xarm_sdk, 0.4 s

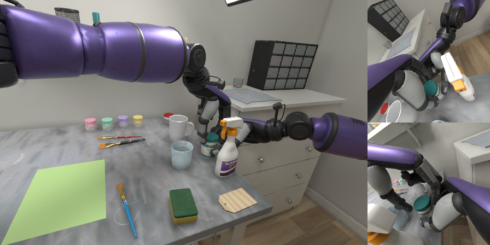R 808 -101 42, 7 83 -56, 100 -10 -1, 34, tips 26 41 217, 27 125 219, 11 79 109, -18 74 98, -39 73 89. L 803 -94 99, 0 1 -100, -39 92 1, 71, tips 27 -33 218, 42 -131 219, 13 -129 219, -18 -72 112, -38 -69 102. Camera 235 287 435, 84 -37 -39, -38 -92 6
right.set_servo_cartesian([807.6, -100.9, 42.4, -178.9, -56.1, 83.5])
right.set_gripper_position(173)
right.move_thumb(26.5, 41.3, 217.4)
right.move_index(26.8, 124.9, 219.1)
right.move_middle(11.0, 78.7, 109.4)
right.move_ring(-17.7, 74.3, 98.0)
right.move_little(-38.8, 73.4, 89.1)
left.set_servo_cartesian([803.3, -93.6, 98.8, 179.4, 0.1, -157.2])
left.set_gripper_position(361)
left.move_thumb(26.7, -32.6, 217.8)
left.move_index(41.9, -131.0, 219.3)
left.move_middle(12.5, -129.3, 218.9)
left.move_ring(-17.5, -71.5, 111.7)
left.move_little(-38.1, -69.2, 102.0)

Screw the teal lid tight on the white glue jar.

right.set_servo_cartesian([806.7, -101.2, 42.4, -179.9, -55.9, 83.8])
right.set_gripper_position(98)
right.move_thumb(28.8, 76.1, 208.5)
right.move_index(31.0, 91.1, 210.2)
right.move_middle(11.0, 78.8, 109.3)
right.move_ring(-17.4, 74.1, 97.8)
right.move_little(-38.1, 73.3, 89.1)
left.set_servo_cartesian([806.2, -92.2, 100.4, 179.6, 0.5, -133.5])
left.set_gripper_position(367)
left.move_thumb(26.5, -32.7, 217.8)
left.move_middle(10.3, -131.9, 219.9)
left.move_ring(-17.3, -70.3, 116.1)
left.move_little(-37.1, -68.2, 104.0)
